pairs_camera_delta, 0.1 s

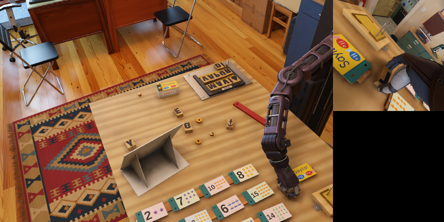R 450 288 1069, 7 71 70, 52 57 -64, 49, tips 12 8 105, 20 69 106, 6 69 105, -8 34 55, -18 33 50. Base. Camera 1005, -7 -72 -70

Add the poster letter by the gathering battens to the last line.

position x=+0 y=+0 z=+0 grip=-1 thumb thumb_x=+0 thumb_y=+2 thumb_z=+0 index index_x=+0 index_y=-1 index_z=+0 middle middle_x=+0 middle_y=-2 middle_z=+0 ring ring_x=+0 ring_y=+0 ring_z=+0 little little_x=+0 little_y=+0 little_z=+0 | base forward=+0 left=+0 turn_left=+0.0
